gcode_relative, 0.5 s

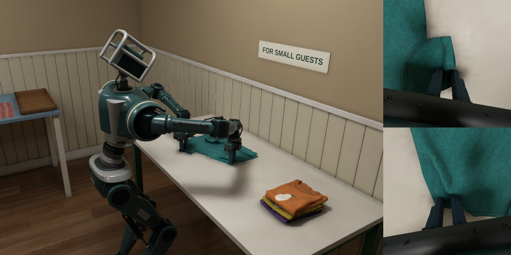R 527 -218 17, 0 1 -100, 91 41 1, 16. L 370 41 15, 0 1 -100, -99 -12 0, 18. Base. Camera -471 -1502 874, 46 80 -38, 86 -50 0

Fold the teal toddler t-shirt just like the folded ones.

T1 G91 G1 X-0.6 Y-1.0 Z0.0 A-0.3 B-0.1 C0.0 S9.0
T2 G91 G1 X5.9 Y0.5 Z0.0 A-0.2 B0.0 C-0.1 S9.5
